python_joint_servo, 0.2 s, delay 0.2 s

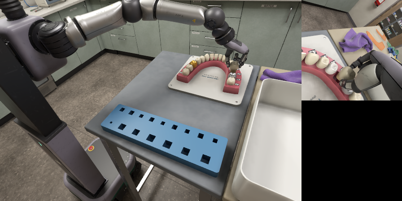R joints 99 26 -79 60 83 -45 -12, 403 -682 81, 0 1 -100, 26 -97 -1, 16, tips 12 19 105, 12 58 105, 6 38 53, -9 36 47. Torso joints 774. Base. Camera -245 -760 477, 58 46 -67, 52 -84 -13
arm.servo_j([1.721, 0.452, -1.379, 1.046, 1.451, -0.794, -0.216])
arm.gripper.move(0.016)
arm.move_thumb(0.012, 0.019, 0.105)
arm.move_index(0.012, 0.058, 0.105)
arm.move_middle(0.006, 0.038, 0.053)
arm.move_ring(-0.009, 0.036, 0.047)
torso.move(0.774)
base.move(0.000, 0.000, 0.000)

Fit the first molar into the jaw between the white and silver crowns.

arm.servo_j([1.696, 0.469, -1.346, 1.026, 1.455, -0.778, -0.215])
arm.gripper.move(0.001)
arm.move_thumb(0.014, 0.032, 0.101)
arm.move_index(0.015, 0.047, 0.102)
